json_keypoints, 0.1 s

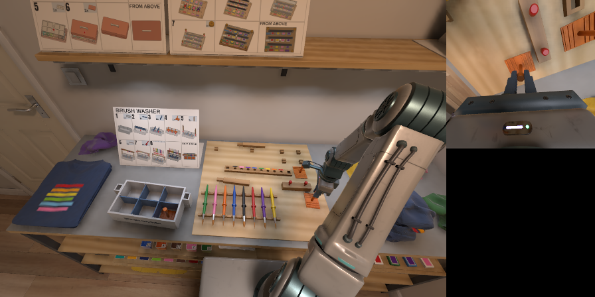R 460 -223 75, 0 0 -100, 95 -33 0, 14. Base. Camera 4 154 801, 69 3 -72, 5 -100 0
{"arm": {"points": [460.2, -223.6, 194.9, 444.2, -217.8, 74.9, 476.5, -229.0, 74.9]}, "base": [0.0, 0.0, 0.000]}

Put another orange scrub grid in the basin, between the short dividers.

{"arm": {"points": [458.1, -207.3, 229.1, 449.0, -203.5, 109.1, 467.6, -210.7, 109.2]}, "base": [0.1, 0.0, 0.000]}
